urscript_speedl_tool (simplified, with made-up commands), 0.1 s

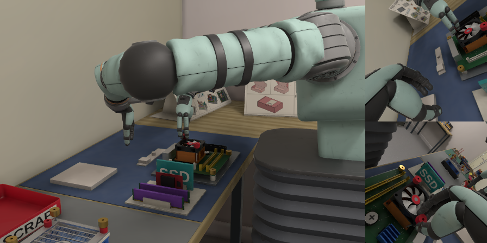R 6 358 1122, 1 100 -1, -26 0 -96, 8, tips 9 29 104, 20 49 105, 5 52 105. L -141 319 962, 0 100 0, 6 0 -100, 28, tips 13 -19 105, 20 -60 106, 6 -59 105. Base. Camera 449, 0 27 96, 100 0 0

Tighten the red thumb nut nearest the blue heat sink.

right: speedl(in_tool([0.004, 0.000, -0.001, -0.02, 0.01, 0.67]), a=5)
right: rq_move(255)
right: set_thumb([0.000, 0.000, 0.000])
right: set_index([0.000, 0.000, 0.000])
right: set_middle([0.000, 0.000, 0.000])
left: speedl(in_tool([0.000, 0.000, 0.000, 0.00, 0.00, 0.00]), a=5)
left: rq_move(166)
left: set_thumb([0.000, 0.000, 0.000])
left: set_index([0.000, 0.000, 0.000])
left: set_middle([0.000, 0.000, 0.000])
set_base([0.000, 0.000, 0.00])
